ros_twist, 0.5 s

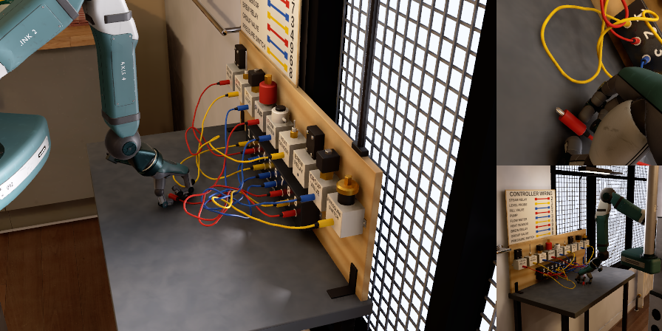R 378 284 -2, 13 -6 -99, 63 78 3, 11, tips 17 29 107, 17 66 107, 7 43 74. Base. Camera 722 -908 808, -12 86 -50, 99 14 0

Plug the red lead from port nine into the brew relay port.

twist: {linear: {x: 0.000, y: 0.000, z: 0.000}, angular: {x: 0.00, y: 0.00, z: 0.00}}
gripper: {position: 0.006}
thumb: {thumb_x: 0.001, thumb_y: 0.006, thumb_z: 0.000}
index: {index_x: 0.001, index_y: 0.000, index_z: 0.000}
middle: {middle_x: 0.000, middle_y: 0.000, middle_z: 0.000}
cmd_vel: {linear: {x: 0.000, y: 0.000}, angular: {z: 0.000}}
